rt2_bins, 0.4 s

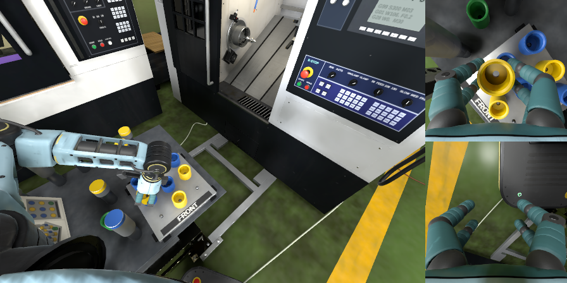R 87 -234 509, 0 0 -100, 0 100 0, 63, tips 19 -40 131, 19 40 131, -19 40 131, -19 -40 131. L 301 320 947, -15 39 -91, 93 37 1, 33, tips 19 24 130, 19 -25 130, -19 -29 131, -19 29 131. Base. Head 17 49. Camera 127 24 1508, 63 19 -75, 30 -96 0

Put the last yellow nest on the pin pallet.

0 128 128 128 128 128 128 111 128 128 128 128 128 128 128 128 128 128 128 128 114 102 97 129 127 162 215 128 128 128 128 128 128 128 128 128 128 128 128 128 128 128 128 128
